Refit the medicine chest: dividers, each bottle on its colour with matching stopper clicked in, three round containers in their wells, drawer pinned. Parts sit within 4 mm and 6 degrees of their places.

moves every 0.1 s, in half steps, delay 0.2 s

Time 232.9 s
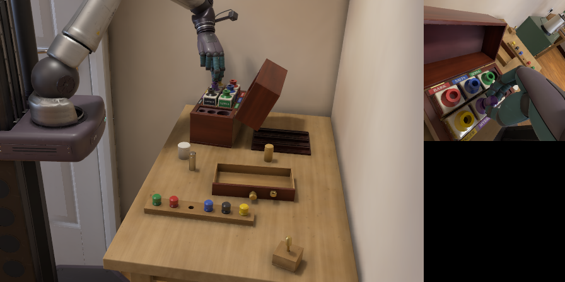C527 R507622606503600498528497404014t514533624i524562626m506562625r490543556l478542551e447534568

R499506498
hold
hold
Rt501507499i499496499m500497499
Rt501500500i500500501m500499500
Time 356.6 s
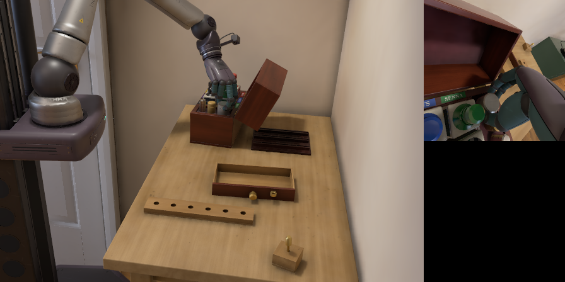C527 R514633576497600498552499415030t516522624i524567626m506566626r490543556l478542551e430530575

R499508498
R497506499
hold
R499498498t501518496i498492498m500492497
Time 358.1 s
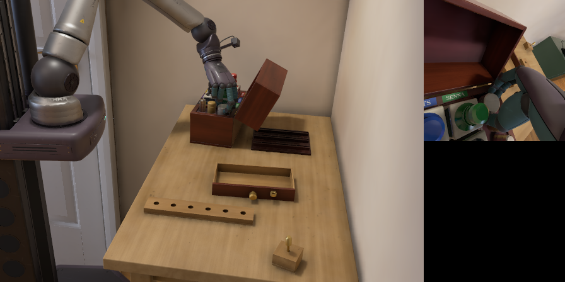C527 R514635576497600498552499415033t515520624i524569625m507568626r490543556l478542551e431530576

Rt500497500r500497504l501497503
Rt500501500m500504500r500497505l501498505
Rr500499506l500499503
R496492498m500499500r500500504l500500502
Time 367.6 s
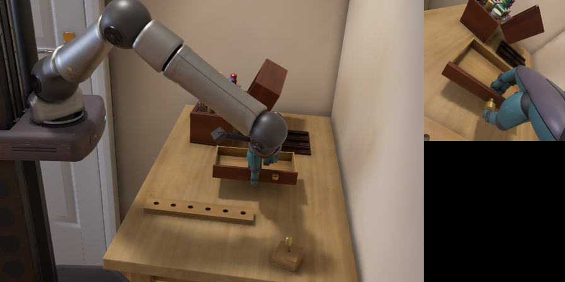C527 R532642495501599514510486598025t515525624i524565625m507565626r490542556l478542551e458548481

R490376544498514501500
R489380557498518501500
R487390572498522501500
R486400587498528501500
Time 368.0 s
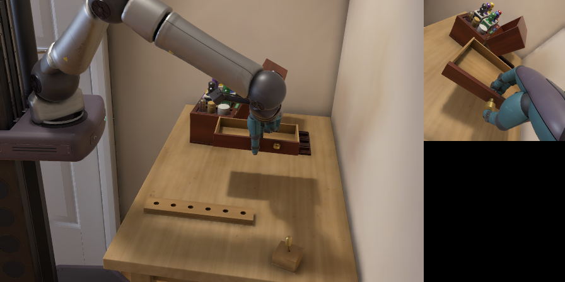C527 R531621501502599513517487598025t515525624i524565625m507565626r490543556l478542551e450536488

R483414601498532501500
R480426610498536501500
R478442618498538501500
R479454624498540501500
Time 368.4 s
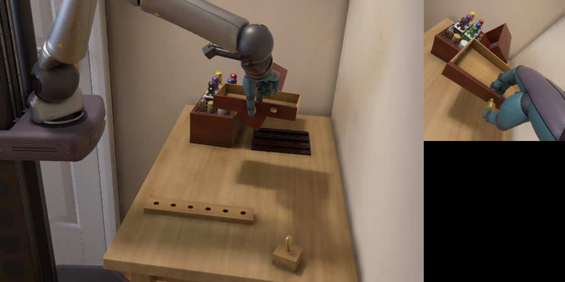C527 R529604516503599511533489594025t515525624i524565625m507565626r490543556l478542551e439523500

R479466627498542501500
R478476630497542499500
R475484629499542498500t503525492
R474490630499544498500
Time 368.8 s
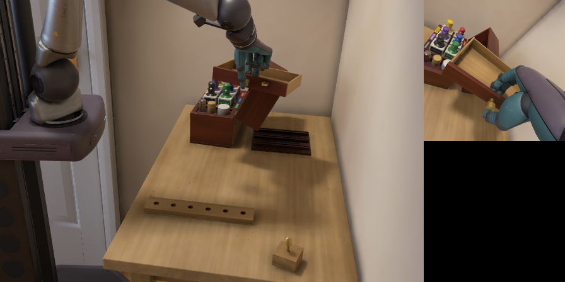C527 R526597538504600508555491583025t515525624i524565625m507565626r490543556l478542551e428516514

R470492628499544498500
R466496626499544498500
R464496615499542498500
R462498605501538497500
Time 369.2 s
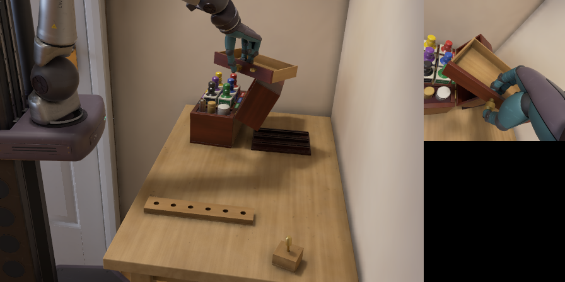C527 R521595561506600505575492566025t516525624i524565625m507565626r490543556l478542551e418513524

R460498597501536497500
R454500591501536497500
R450502589501536497500
R439506584501538497500e486500523
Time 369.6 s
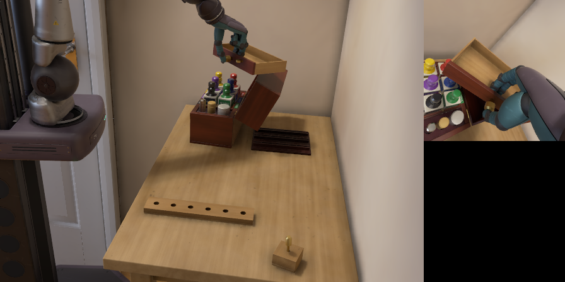C527 R515596579508600502588492548025t516525624i524565625m507565626r490543556l478542551e414512528

R430508580501538497500
R416512577501540494500
R400516570500540493500
R391522555500538493500
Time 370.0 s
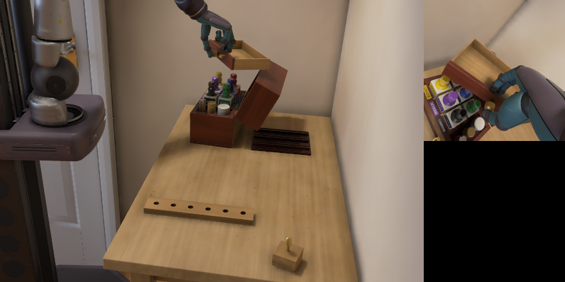C527 R504597594509600500596492528025t516525624i524565625m507565626r490543556l478542551e412512532

R381528540501534494500
R378536528502532496500
R378546521502530496500
R386560518501526497500
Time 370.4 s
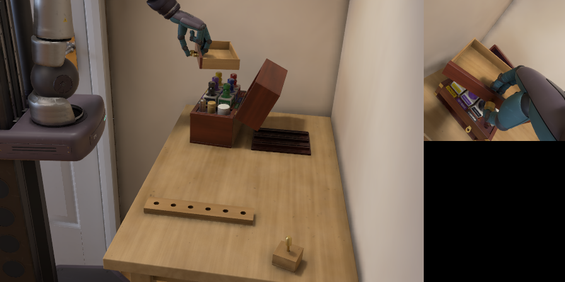C527 R483603604512599498599488504025t516525624i524565625m507565626r490543556l478542551e411512534

R395574517501524497500
R411586514502520499500
R432594508500516500500
R456592505500510500500
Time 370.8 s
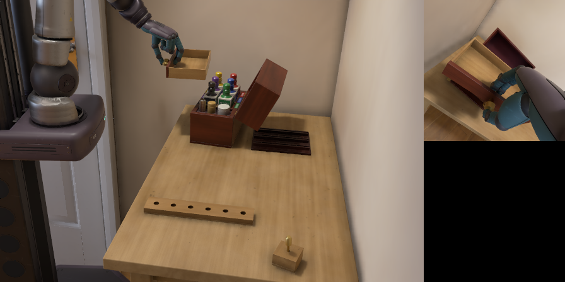C527 R466613607514599497599486490025t516525624i524565625m507565626r490543556l478542551e415513541

R474582500500506500500
R486572500m499485493
R494566499
R499564498
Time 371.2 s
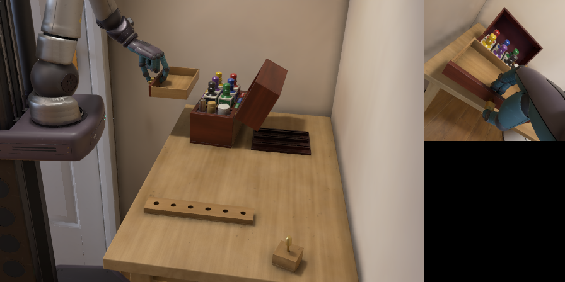C527 R459629609514599496598486484025t516525624i524565625m507565626r490543556l478542551e422517553

R499564498
R499564498
R498564497
R499564498
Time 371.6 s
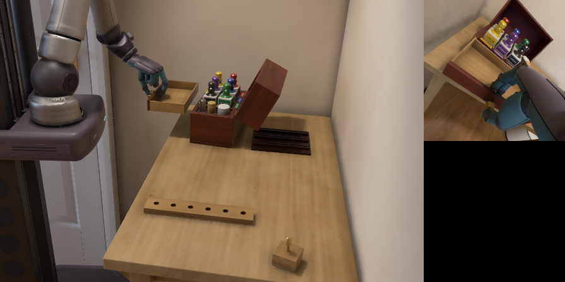C527 R458642609513599496598486484025t516524624i524565625m507565625r490543556l478542551e426521563

R501564497
R507554496
R515536493
R517518494
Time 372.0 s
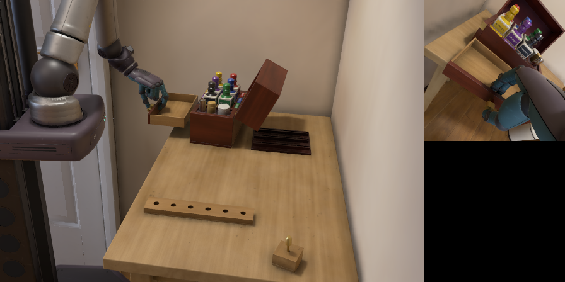C527 R458652609513599496598486484025t516524624i524565625m507565625r490543556l478542551e430527572

R513506494
hold
hold
hold
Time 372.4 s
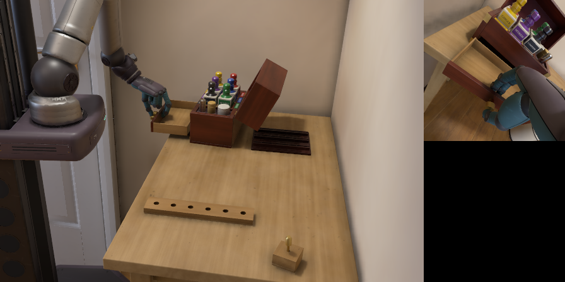C527 R461656608513599496598486484025t516524624i524565625m507565625r490543556l478542551e431529573

hold
hold
hold
R500498496t501525493
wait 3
Rt501526492i498489497m499486494
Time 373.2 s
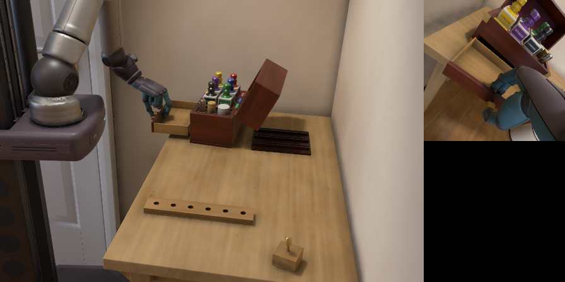C527 R461656607513599496598486484025t516524625i524565625m507564625r490543556l478542551e431529573

R503500498
R507502496503498501500
R511502495
R513500494
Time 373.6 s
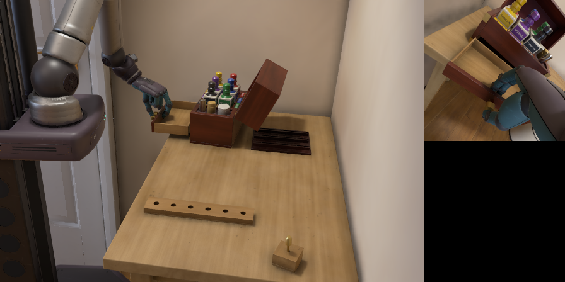C527 R461656607513599496598486484025t516524625i523565625m506565625r490543556l478542551e431529573

R513498494
R511498495
R509498492
R508498490
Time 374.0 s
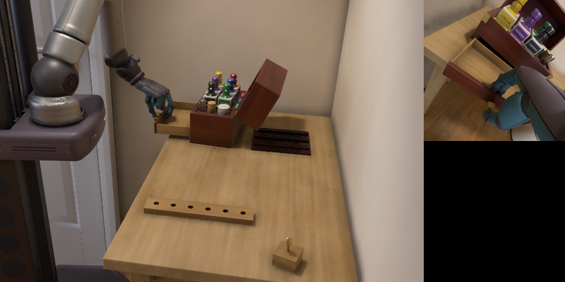C527 R464656607513599497598487485025t516524625i523565625m506564625r490543556l478542551e432529572

R508498490
R511498491500502500500
R499498498500500500500
Rt498527492i499490497m500488495
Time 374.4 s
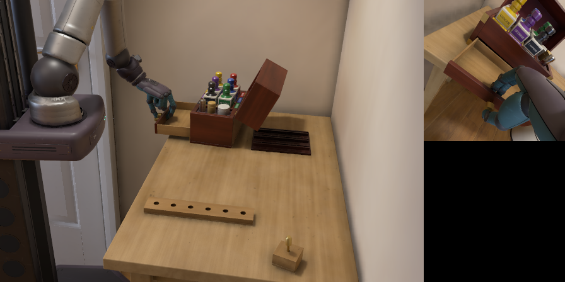C527 R465656606513599497598487485025t517523625i523564625m506563625r490543556l478542551e433528572

hold
hold
hold
hold
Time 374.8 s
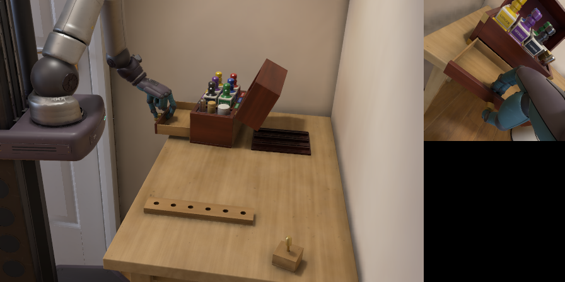C527 R465656606512599497598487485025t517523625i524564625m507563625r490543556l478542551e432528572

R497498499
R493498500
R488498500
R487498501501496502500
R487496501502494503500
R493496500502492503500
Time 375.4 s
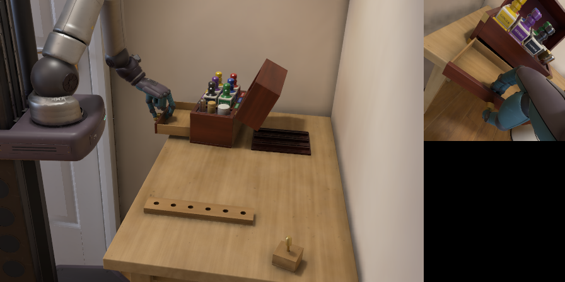C527 R463656607512599497598488485025t515523625i524564625m507564625r490543556l478542551e432528572

R499496498
R505498497501496502500
R510498496
R511498495
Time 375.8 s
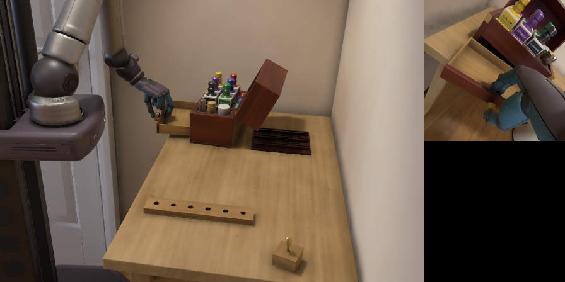C527 R463656607510599499599490489025t514524625i524564625m508565625r490543556l478542551e432527571

R511498495
R509498492t503526492i498491497m498486493
R508498490
R508498490500502500500
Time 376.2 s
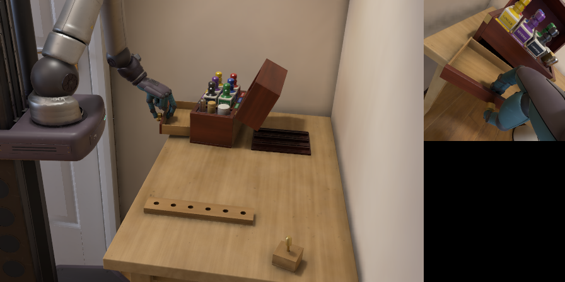C527 R465656606510599499599490489025t514524625i524564625m507565625r490543556l478542551e432527570

R509498492
R510498496500504500500
R511498498
R512498500499504498500
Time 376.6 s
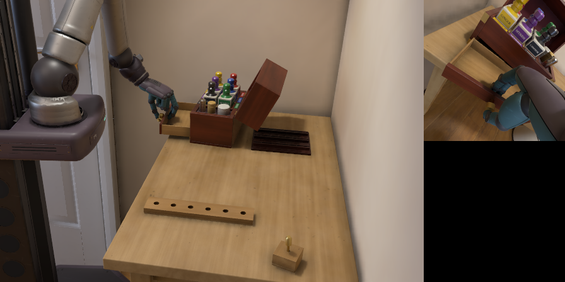C527 R466656605510600499599490488025t515524625i523565625m506564625r490543556l478542551e433527569

R513498499
R513498499499504498500
R512498500500504500500
R509500499
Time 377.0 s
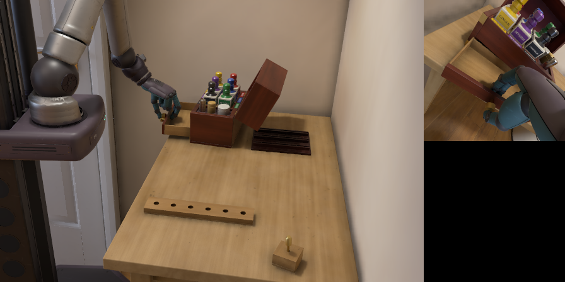C527 R469656605510599498598490486025t513524625i523564625m507565625r490543556l478542551e434528570

Rt505526492
hold
hold
Rt507527492i499492498
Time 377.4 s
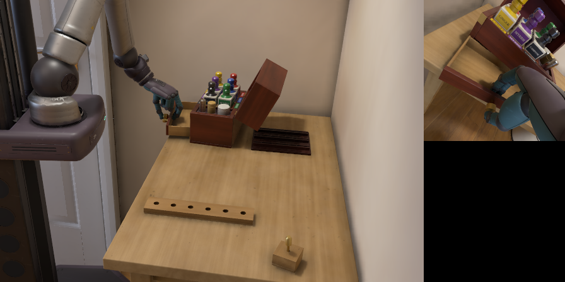C527 R470656605510600498598490485025t512524624i523564625m507565625r490543556l478542551e434528570

R494496499
R490496499
R487498499
R485498498
R485498498
R486498500
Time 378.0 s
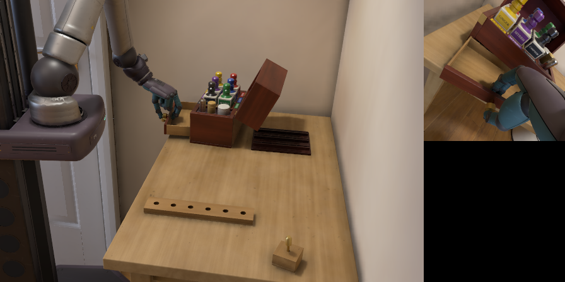C527 R468656605510599498598490485026t514524625i523564625m507565625r490543556l478542551e434528570

R486498500
R486500500
R485498498i499489497m499486494
R485498498
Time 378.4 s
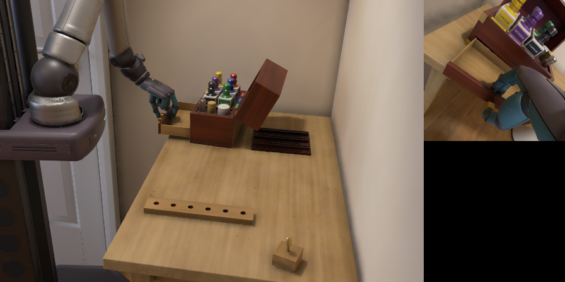C527 R466656606510600498598490485025t516524625i523565625m507564625r490543556l478542551e433528570

R485498498
R483498499
R484498501
R486498500
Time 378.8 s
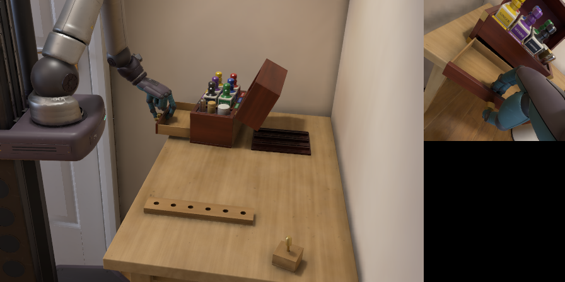C527 R464656606510599498598490485025t516524625i523565625m506564625r490543556l478542551e432527571

R486498500
R485498498t501527491
R490498499502504499500
R497498502502508499500t500526492
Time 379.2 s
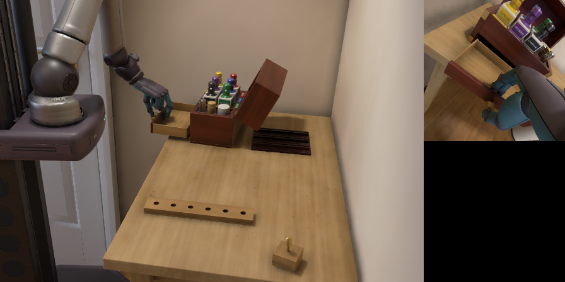C527 R461656606510600498598490485025t517524625i523565626m506564625r490543556l478542551e431527571

R503498505499512498500
R507498507499514498500
R509498506499514498500
R512498504502510499500
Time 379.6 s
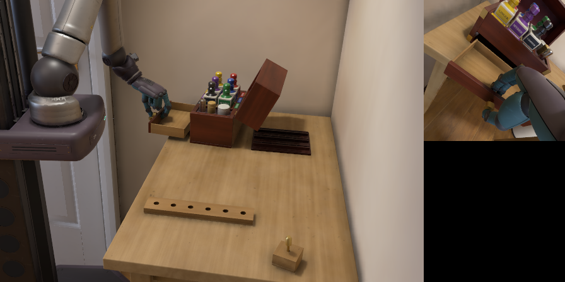C527 R461656607510599498597490480025t517524625i523565626m506564625r490543556l478542551e431528572

R512498500500506500500
R512498497
R512498497
R514498496
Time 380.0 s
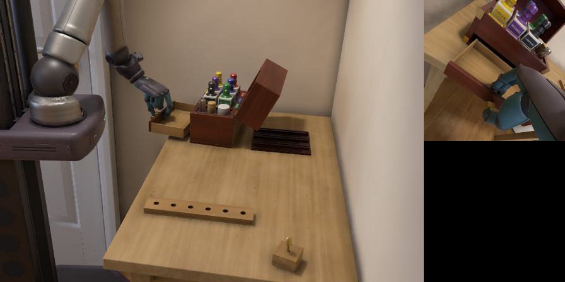C527 R463656607510599497596489474025t517524625i523565626m506564625r490543556l478542551e432529573

R512498492
R508498490
R508498490501502497500
R510498494
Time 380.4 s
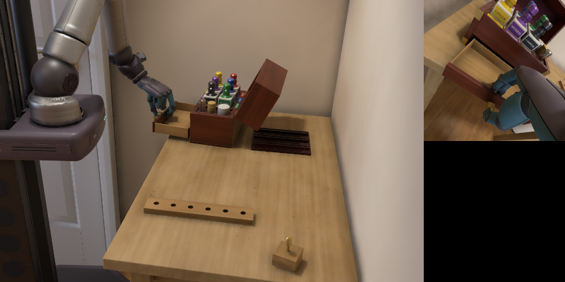C527 R465656607510599497596490474025t515524625i523564626m506564625r490543556l478542551e433529572

R514498496502504499500
R499498498500500500500
R498498497500502500500i499493498m500489495
hold
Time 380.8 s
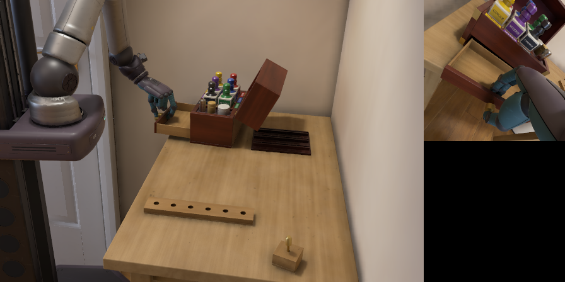C527 R466656606510599497596490474026t514522625i523562625m506563624r490543556l478542551e433529572

hold
hold
hold
hold
R496498498501502497500
